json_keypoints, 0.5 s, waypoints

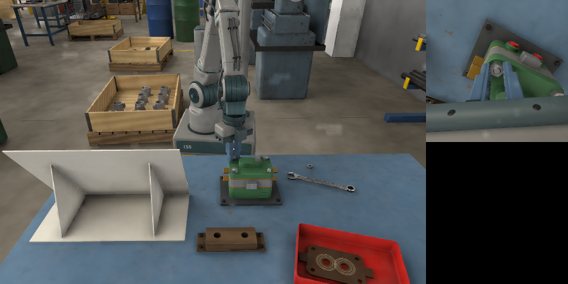R 442 139 117, 0 0 -100, -62 79 0, 16. Base. Camera 1234 164 635, -86 -10 -51, -11 99 -1
{"arm": {"points": [441.6, 138.4, 237.2, 453.4, 124.5, 117.2, 431.1, 153.1, 117.2]}, "base": [0.0, 0.0, 0.000]}

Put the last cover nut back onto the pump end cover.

{"arm": {"points": [440.7, 137.6, 237.1, 455.2, 119.3, 117.1, 426.9, 155.9, 117.0]}, "base": [-0.9, 0.0, 0.001]}
